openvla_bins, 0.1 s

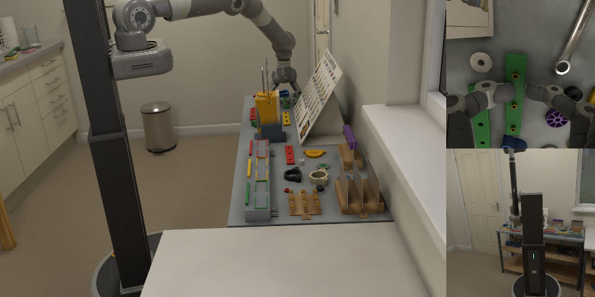R 284 -209 2135, 7 92 40, -100 4 7, 12, tips 0 -19 156, 30 123 159, 0 17 160, -30 123 159. Base. Camera 1457, -10 -91 -39

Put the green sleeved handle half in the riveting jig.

127 127 127 128 128 128 23 128 128 128 128 128 128 128 128 128 128 128 128 128 128 128
